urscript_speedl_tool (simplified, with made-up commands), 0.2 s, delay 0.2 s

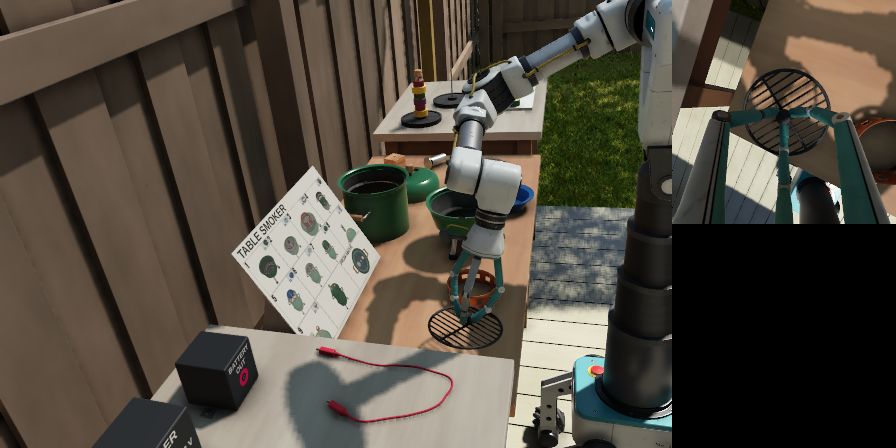R 161 773 970, -29 94 -17, 41 29 87, 17, tips 0 -15 198, 12 8 199, -13 8 199. Base. Camera 1578, -7 47 88, 99 14 0

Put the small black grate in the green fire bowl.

speedl(in_tool([0.096, 0.170, -0.120, -0.10, 0.05, 0.34]), a=5)
rq_move(252)
set_thumb([0.000, 0.000, 0.000])
set_index([0.000, 0.000, 0.000])
set_middle([0.000, 0.000, 0.000])
set_base([0.000, 0.000, 0.00])
